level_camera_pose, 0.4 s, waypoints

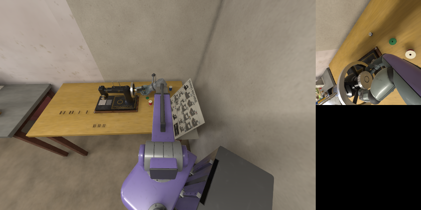R -175 679 692, -99 3 -12, -2 90 44, 51, tips 15 15 122, 24 80 123, 6 80 123, -8 30 73, -18 30 64. Base. Head -55 52. Camera 1669, 0 79 61, 100 0 0
R456670423401503488498590544051t500500500i500500500m500500500r500500500l500500500 B500500500 E500500

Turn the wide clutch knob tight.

R456670423400508495497524597051t499501500r500501504l500502505
